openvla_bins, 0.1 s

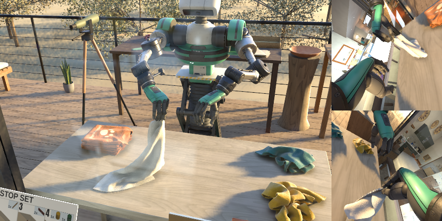R -17 28 1324, 4 95 31, 66 20 -72, 0, tips 15 39 125, 22 53 126, 4 48 125, -12 47 122, -28 49 110. L 161 45 1287, -6 98 17, 96 1 30, 43, tips 15 -18 124, 21 -76 125, 4 -76 125, -12 -77 122, -28 -79 109. Base. Camera 1733, -4 -89 -45

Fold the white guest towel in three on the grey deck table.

128 128 128 128 128 128 0 128 128 128 128 128 128 128 128 128 128 128 128 128 128 128 128 128 128 128 128 128 115 128 128 128 128 128 128 128 128 128 128 128 128 128 128 128 128 128 128
